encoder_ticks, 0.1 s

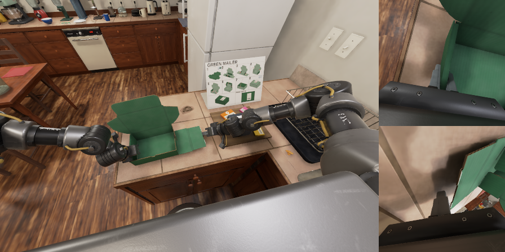R joints 79 47 -123 110 -7 -19 -57, 520 -185 24, 42 53 -73, -27 85 46, 0. L joints 85 34 -123 121 -48 -48 -11, 486 208 26, 48 -8 -87, 2 -99 11, 9. Torso joints 869. Head -12 52. Camera 123 -16 643, 60 -13 -79, -21 -98 0
2950,2582,644,3299,1968,1829,1403,0,3019,2430,649,3425,1502,1497,1917,9,869,1913,2641

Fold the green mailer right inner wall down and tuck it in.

2955,2558,664,3310,1960,1829,1424,15,3014,2421,646,3423,1496,1475,1924,0,868,1913,2641
